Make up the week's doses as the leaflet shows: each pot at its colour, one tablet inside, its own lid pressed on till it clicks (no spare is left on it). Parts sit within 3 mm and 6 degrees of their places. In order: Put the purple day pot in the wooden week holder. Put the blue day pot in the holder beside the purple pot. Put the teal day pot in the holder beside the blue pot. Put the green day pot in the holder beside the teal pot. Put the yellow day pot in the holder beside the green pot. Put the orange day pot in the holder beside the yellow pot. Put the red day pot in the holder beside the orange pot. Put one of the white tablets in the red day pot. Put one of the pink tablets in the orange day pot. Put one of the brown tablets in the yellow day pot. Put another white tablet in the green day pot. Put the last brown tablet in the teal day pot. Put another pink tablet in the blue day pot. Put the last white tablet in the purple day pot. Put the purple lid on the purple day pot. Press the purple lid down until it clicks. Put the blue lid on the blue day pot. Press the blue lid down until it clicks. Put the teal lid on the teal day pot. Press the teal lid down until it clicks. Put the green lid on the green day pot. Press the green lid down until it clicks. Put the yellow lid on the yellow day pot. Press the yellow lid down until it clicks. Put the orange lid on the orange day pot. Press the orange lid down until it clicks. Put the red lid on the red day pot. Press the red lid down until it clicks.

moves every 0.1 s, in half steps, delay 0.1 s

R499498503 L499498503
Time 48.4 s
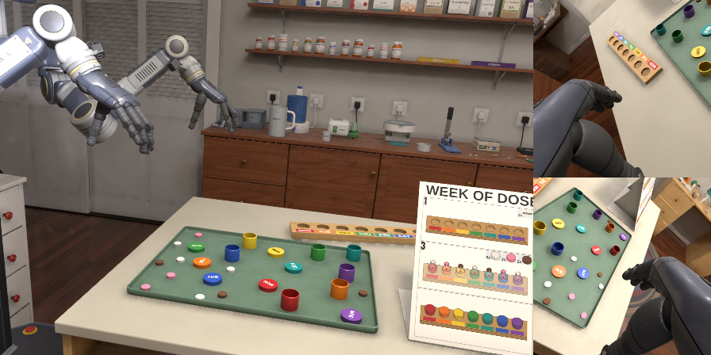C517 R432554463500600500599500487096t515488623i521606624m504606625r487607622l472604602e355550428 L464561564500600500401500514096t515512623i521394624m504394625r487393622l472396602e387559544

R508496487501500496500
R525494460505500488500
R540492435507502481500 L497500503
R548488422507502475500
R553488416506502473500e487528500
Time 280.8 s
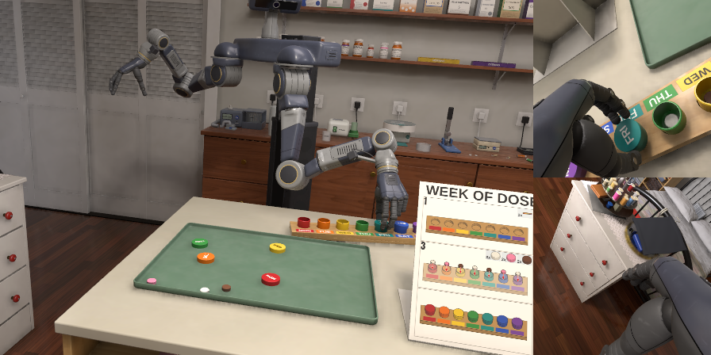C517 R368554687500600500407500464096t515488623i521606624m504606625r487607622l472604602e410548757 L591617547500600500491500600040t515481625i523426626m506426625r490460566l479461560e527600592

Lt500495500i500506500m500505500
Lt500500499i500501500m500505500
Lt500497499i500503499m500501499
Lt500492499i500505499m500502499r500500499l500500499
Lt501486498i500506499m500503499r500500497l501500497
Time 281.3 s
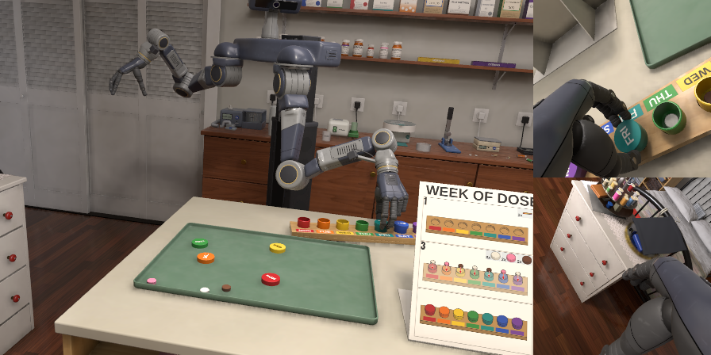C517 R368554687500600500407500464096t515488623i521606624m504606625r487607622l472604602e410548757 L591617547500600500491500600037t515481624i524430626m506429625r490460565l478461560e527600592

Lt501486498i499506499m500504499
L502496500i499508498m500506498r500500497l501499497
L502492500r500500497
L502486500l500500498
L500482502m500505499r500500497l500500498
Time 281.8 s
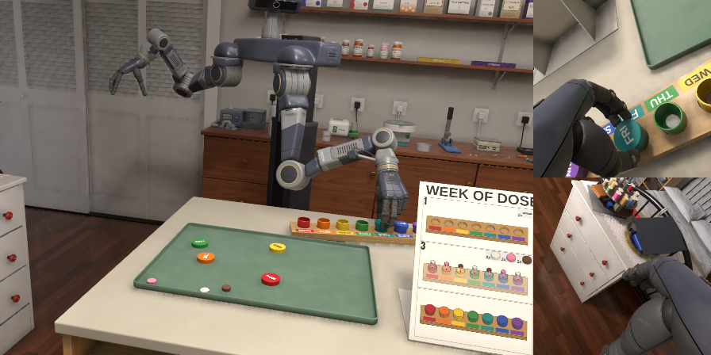C517 R368554687500600500407500464096t515488623i521606624m504606625r487607622l472604602e410548757 L591615546500600500491500600035t515480625i524430625m506430625r490460561l479460555e528599591

L500484502
L502490500r500499497l500499498
L502494500
Lt502487498l500499498
hold
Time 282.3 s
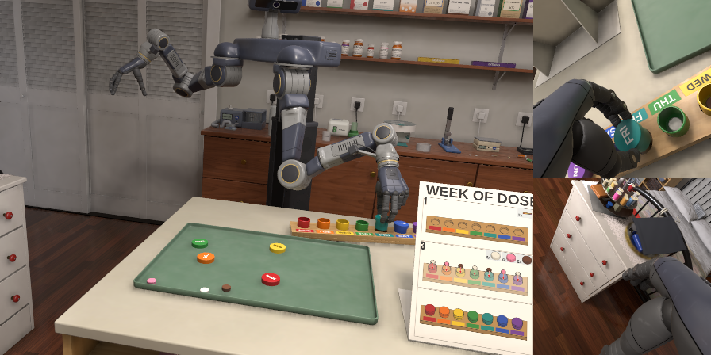C517 R368554687500600500407500464096t515488623i521606624m504606625r487607622l472604602e410548757 L590612547500600500491500600035t515480625i524430625m506430625r490459557l478459552e529599590

Lr500499499
hold
hold
L504504503r499498499
L504508503
L502512502
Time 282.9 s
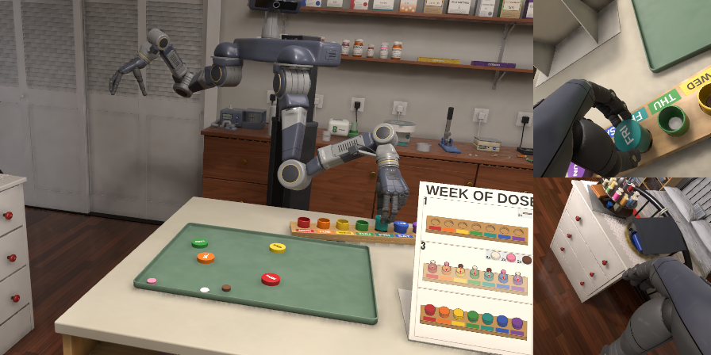C517 R368554687500600500407500464096t515488623i521606624m504606625r487607622l472604602e410548757 L591613547500600500491500600035t515480625i524430625m506430625r490457556l478459551e529599590

L500514500e491500502
L500518502
L502516502
hold
hold
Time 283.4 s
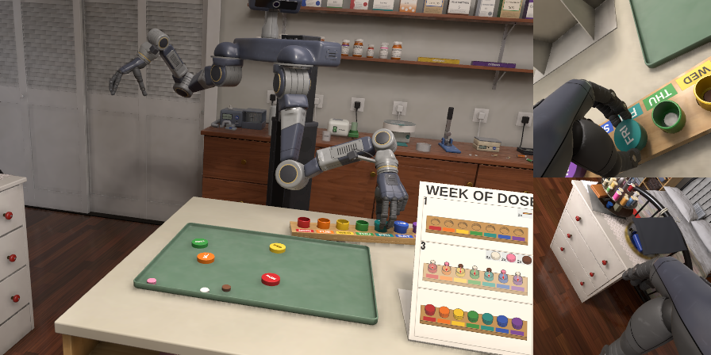C517 R368554687500600500407500464096t515488623i521606624m504606625r487607622l472604602e410548757 L591617547500600500491500600035t516480625i524430625m506430625r490457556l478458551e527599591

Lt501490498i499505499m500504499
Lt500497500i500502500m500501500
Lt500501500i500499500m500499500
Lt500502500i500498500m500498500
Lt500503500i500497500m500497500
Lt500504500i500496500m500496500
Lt500505500i500492500m500492500r500502504l500501502
Lr500501504l501502505
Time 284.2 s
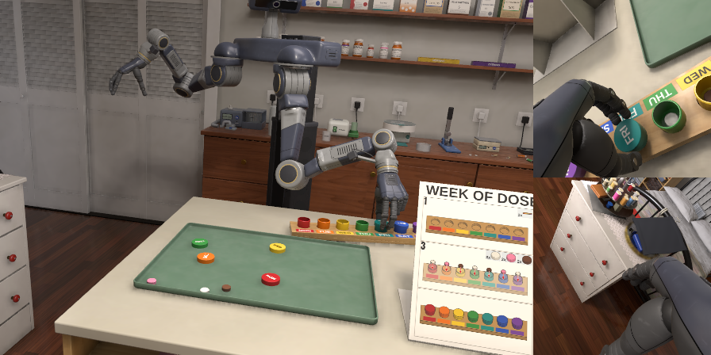C517 R368554687500600500407500464096t515488623i521606624m504606625r487607622l472604602e410548757 L591617547500600500491500600047t515485625i524423626m506424625r490458557l478459552e527599591

Lr500502507l500501504
Li499499500
L498496500r500499503l500500502
L485478495r500500502
L463460491t500499500r500500502l501500502
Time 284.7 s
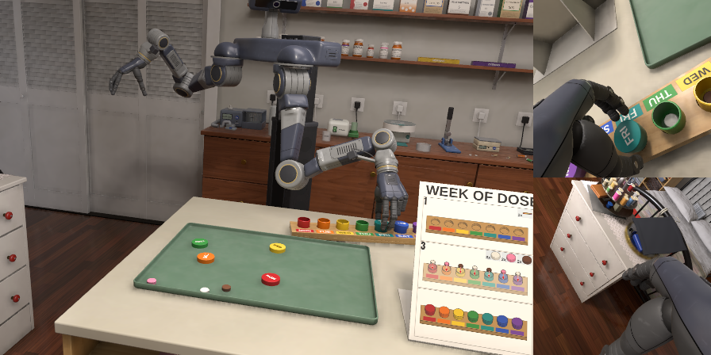C517 R368554687500600500407500464096t515488623i521606624m504606625r487607622l472604602e410548757 L589615546500600500491500600053t515487625i523420626m506420625r490459564l478460557e527599591

L432466481
L407484474r500500501l501500501
L396494470
L394498470l500501501
L396500470
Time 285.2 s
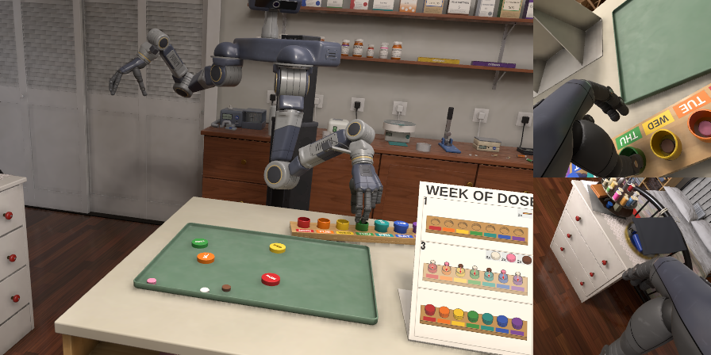C517 R368554687500600500407500464096t515488623i521606624m504606625r487607622l472604602e410548757 L564610539501600500491500600052t515487625i523420626m506420625r490459566l479461559e518603604

L398500470
L396500470
L396500470
L396500470
L396500470
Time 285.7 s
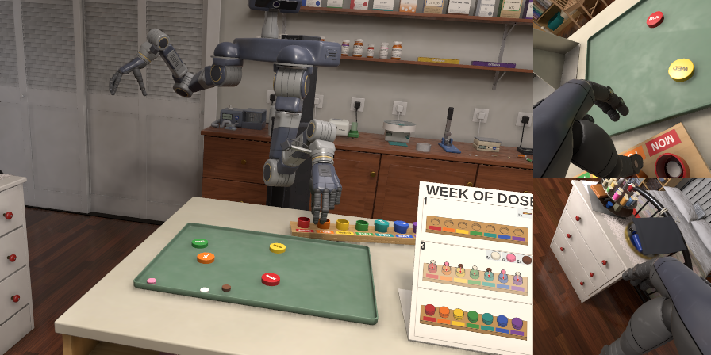C517 R368554687500600500407500464096t515488623i521606624m504606625r487607622l472604602e410548758 L535610531501600500491500600052t515487625i523420626m506420625r490459566l478461559e517605615

L396500468
L396500468500502502500
L396500470
L396498470
L396498470
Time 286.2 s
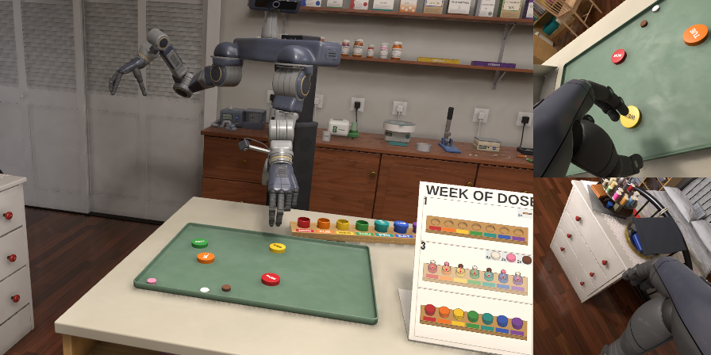C517 R368554687500600500407500464096t515488623i521606624m504606625r487607622l472604602e410548758 L506610522500600500492500600052t515487625i523420626m506420625r490459566l478461559e513604610

L396500470
L396500468
L396500468
L398504470
L403512473
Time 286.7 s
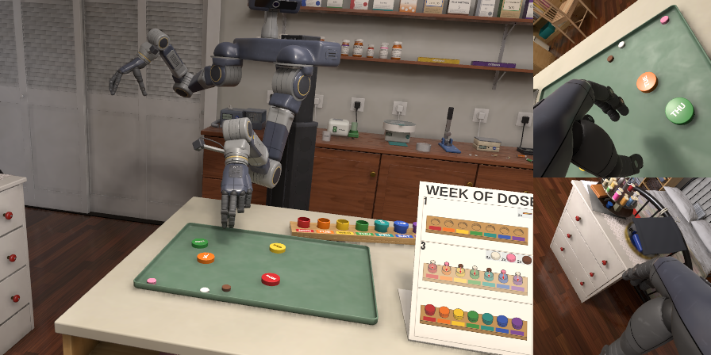C517 R368554687500600500407500464096t515488623i521606624m504606625r487607622l472604602e410548758 L477611514500600500492500600052t515487625i523420626m506420625r490459566l478461559e502600600

L428528480
L459538488
L485528495
L498510500
L502500500
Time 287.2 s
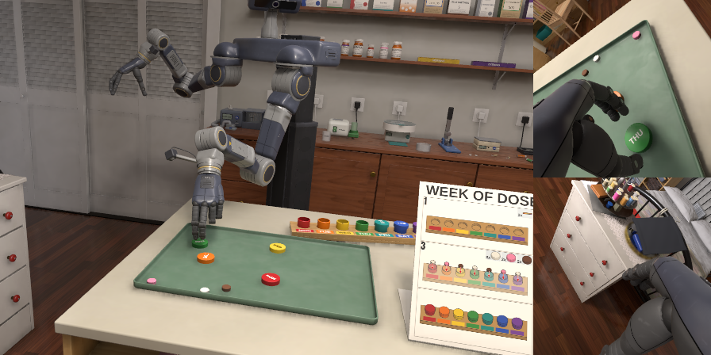C517 R368554687500600500407500464096t515488623i521606624m504606625r487607622l472604602e410548758 L466617510500600500492500600052t515487625i523420626m506420625r490459566l478461559e499599599

hold
L502502498
L505518497
L505534495
L505534497
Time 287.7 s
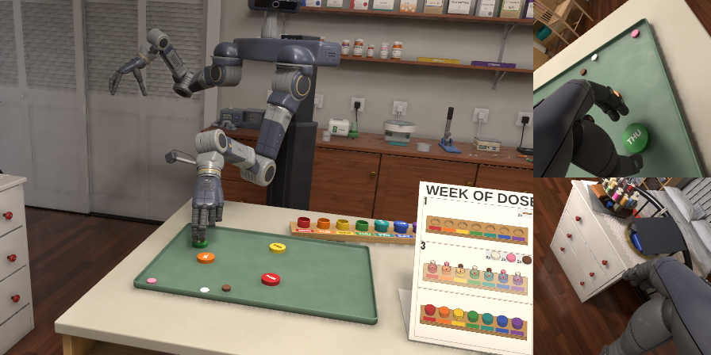C517 R368554687500600500407500464096t515488623i521606624m504606625r487607622l472604602e410548758 L466621510500600500492500600052t515487625i523420626m506420625r490459566l478461559e500599600

L502524500
L502514500
hold
hold
hold
Lt500496500i500504500m500504500
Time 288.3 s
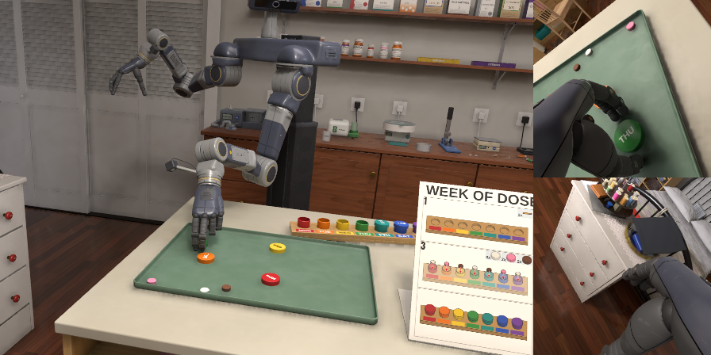C517 R368554687500600500407500464096t515488623i521606624m504606625r487607622l472604602e410548758 L466624510500600500492500600052t515487625i523420626m506420625r490459566l478461559e501600600

Lt500495500i500505500m500505500
Li500505500m500505500
Lt500495500i500506500m500505500
Lt500495500i500506500m500505500
Lt500495500i500506500m500505500
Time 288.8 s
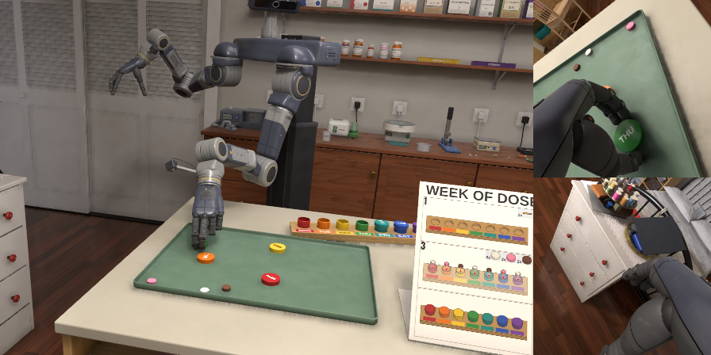C517 R368554687500600500407500464096t515488623i521606624m504606625r487607622l472604602e410548758 L466624510500600500492500600040t515483625i523428626m506428625r490459566l478461559e501600600

Lt500494500i500506500m500505500
L502502500t500499499i500501499m500505500
Lt500494499i500503499m500501499
Lt500488498i500505499m500503499r500500498l501500499
Lt501483497i499507499m500505498r500500497l501499497
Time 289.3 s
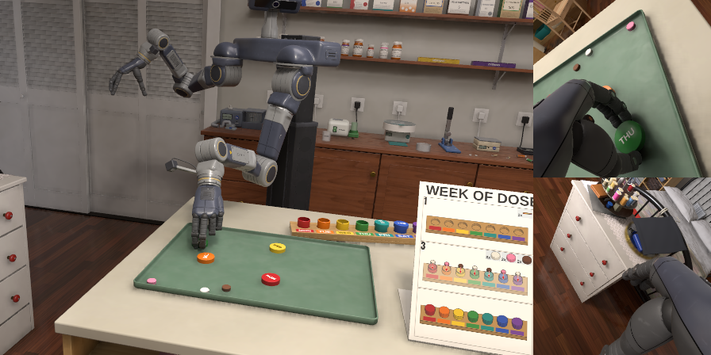C517 R368554687500600500407500464096t515488623i521606624m504606625r487607622l472604602e410548758 L466624510500600500492500600036t515482625i524431625m506431625r490459565l478461559e501600600

Lt501482497i499508498m500506498
L502496500i499509498m499507498r500500497l501499497
L502474500r500500497
L508446501t502484497l500500498
L535436511r500500497l500500498
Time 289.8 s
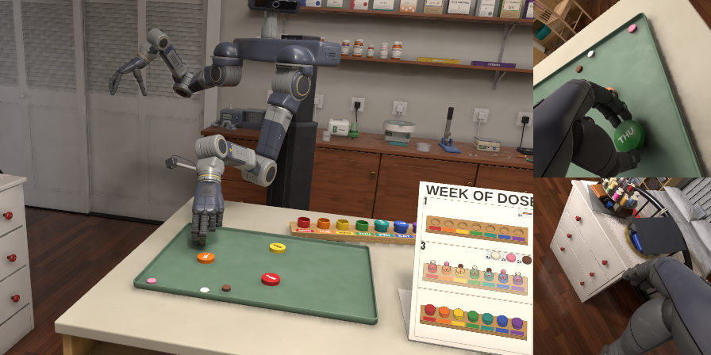C517 R368554687500600500407500464096t515488623i521606624m504606625r487607622l472604602e410548758 L467619510500600500492500600035t515480625i524431626m506431625r490459561l479460555e500599599

L563444520
L586466529r500499497l500499498
L598486531
L602498532
L602500532r500499499l500499499
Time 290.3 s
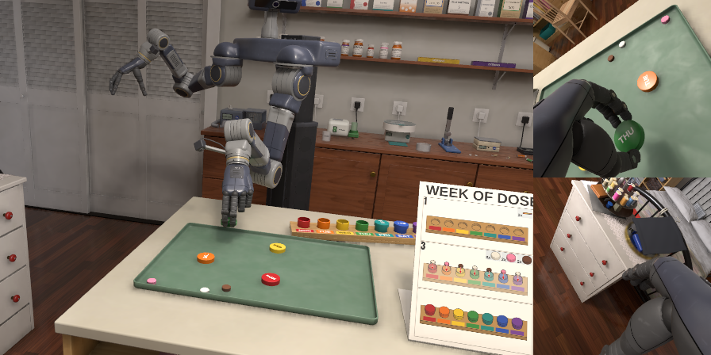C517 R368554687500600500407500464096t515488623i521606624m504606625r487607622l472604602e410548758 L489611517500600500492500600035t515480625i524431626m506431625r490459557l478459552e508602605

L602500534
L602500534
L602500532i498509498r500499499
L602500532
L602500534
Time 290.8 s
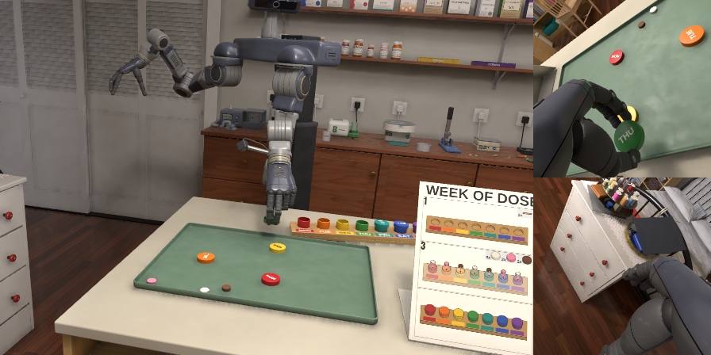C517 R368554687500600500407500464096t515488623i521606624m504606625r487607622l472604602e410548758 L516611526500600500492500600035t515480625i524431626m506431625r490457556l478458551e516605615

L602500534
L602500532
L600502531
L600502533
L602500534
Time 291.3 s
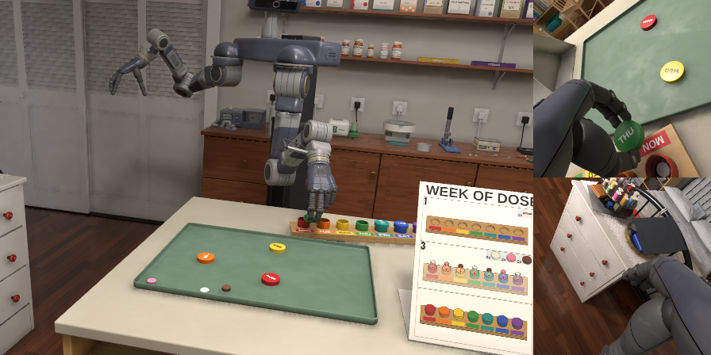C517 R368554687500600500407500464096t515488623i521606624m504606625r487607622l472604602e410548758 L544611535500600500492500600035t515480625i523431626m506431625r490457556l478458551e518605617

L602500534
L602500534
L598500531
L590500529
L571500524
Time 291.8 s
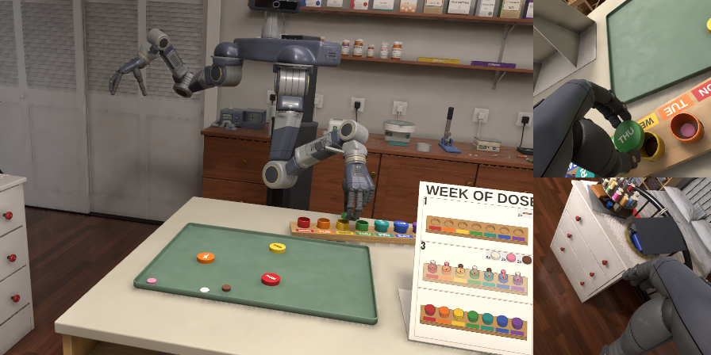C517 R368554687500600500407500464096t515488623i521606624m504606625r487607622l472604602e410548758 L570611544499600500492500600035t515480625i523431626m506431625r490457556l478458551e519603603

L550500516
L527500509
hold
hold
hold
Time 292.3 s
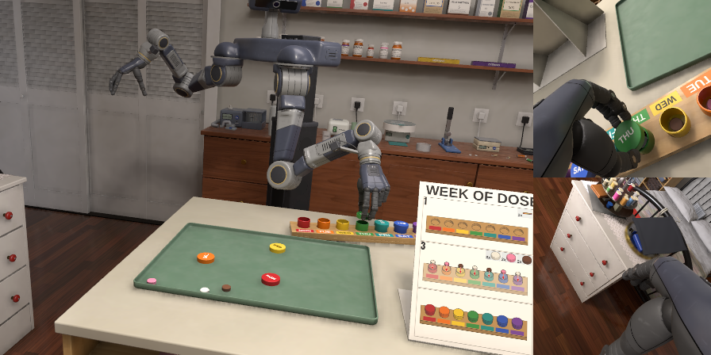C517 R368554687500600500407500464096t515488623i521606624m504606625r487607622l472604602e410548757 L577611546500600500492500600035t515480625i523431626m506431625r490457556l478458551e521602598

hold
L501506504488500500500
L499512508474500497500
L500512512470500496500
L500510512472500499500
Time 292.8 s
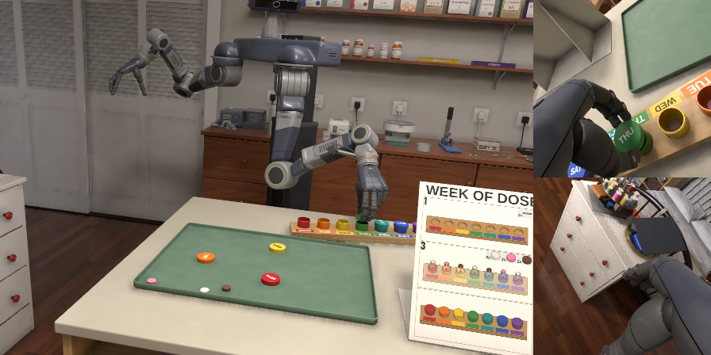C517 R368554687500600500407500464096t515488623i521606624m504606625r487607622l472604602e410548757 L576613547502599485492515599035t515480625i523431626m506431625r490457556l478458551e518604609

L501510506482498501500
L502510502
L503506496498500500500
L503504493502500500500
L502502490512500500500
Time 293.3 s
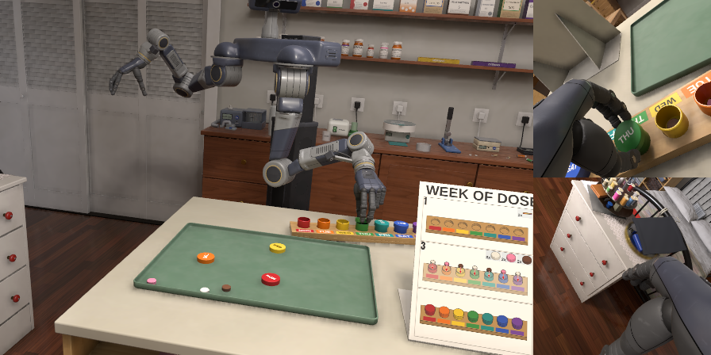C517 R368554687500600500407500464096t515488623i521606624m504606625r487607622l472604602e410548757 L576615547502597478491522597035t515480625i523431626m506431625r490457556l478458551e518605617

L501504492522500502500
L503506494528500503500
L503506494530500504500
L503504496520500502500
hold
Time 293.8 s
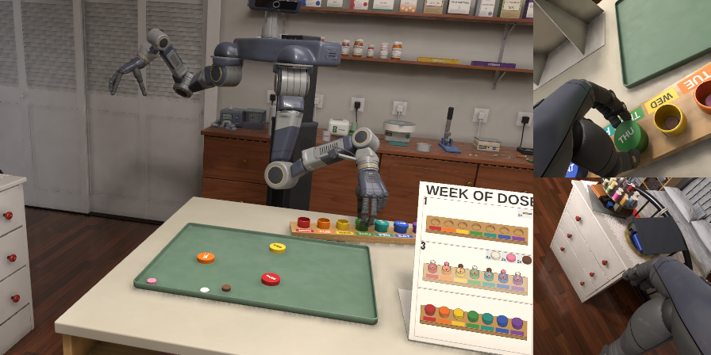C517 R368554686500600500407500464096t515488623i521606624m504606625r487607622l472604602e410548757 L576616546500600500491500600035t515480625i523431626m506431625r490457556l478458551e519603602

hold
L502498502t501488498i499507499m501505498
Lt500496500i500502500m500502500
Lt500501500i500499500m500499500
Lt500502500i500498500m499498500
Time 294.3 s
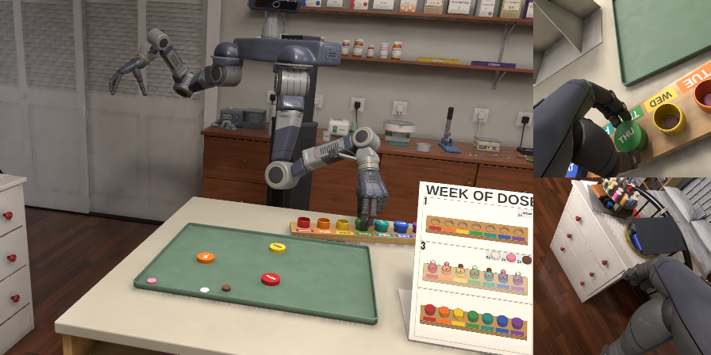C517 R368554687500600500407500464096t515488623i521606624m504606625r487607622l472604602e410548757 L576616546500600500491500600037t515482625i524430626m506430626r490457556l478458551e519603602

Lt500503500i500497500m500497500
Lt500504500i500496500m500496500
Lt500504500i500492500m500492500r500501502l501502502
Lt500502500m500494500r500502506l500501502
Lr500501504l500502505
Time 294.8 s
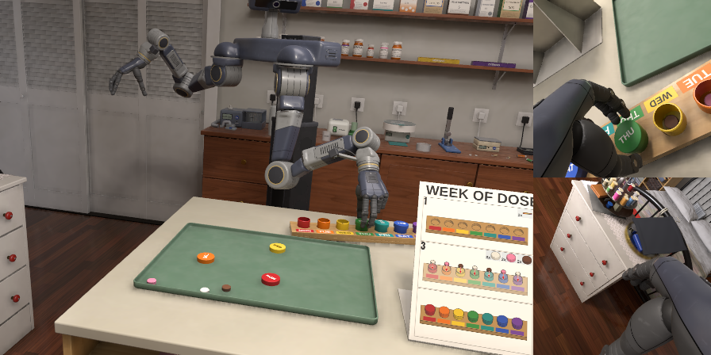C517 R368554687500600500407500464096t515488623i521606624m504606625r487607622l472604602e410548757 L576616546500600500491500600050t515486625i524421626m506422626r490459559l478459553e519603602

Li500499500m501499500r500501503l500500504
Lt500499500r500500502l500500502
L502494500l500500502
L502488502r500500502
L500484510r500500502
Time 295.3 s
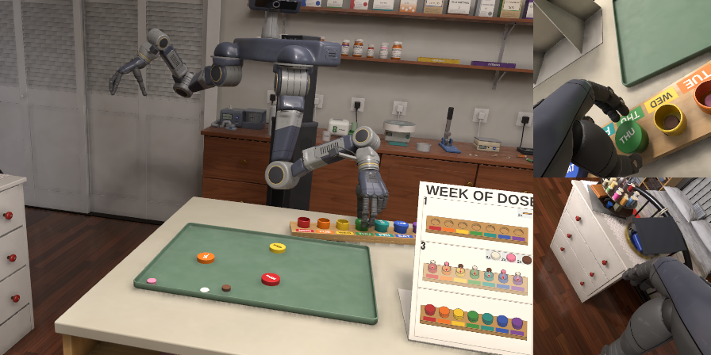C517 R368554687500600500407500464096t515488623i521606624m504606625r487607622l472604602e410548757 L576615546500600500491500600050t515486625i524420626m507421626r490459563l478460557e520603601

L500486520r500500502l501500501
L499494536r500500502l501500501
L497502548
L500512535r500501501l500501501
L501522515
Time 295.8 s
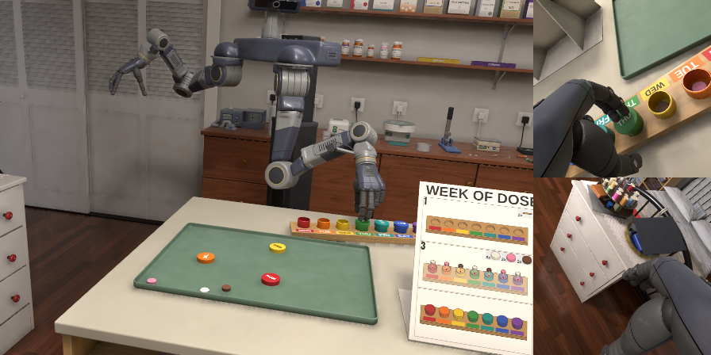C517 R368554687500600500407500464096t515488623i521606624m504606625r487607622l472604602e410548757 L576614554500600499491501600050t515486625i524420626m507421625r490460566l479461559e519604607

L501530504
L501540504i500501499
L504544503
L504544503
L503530505m500499502
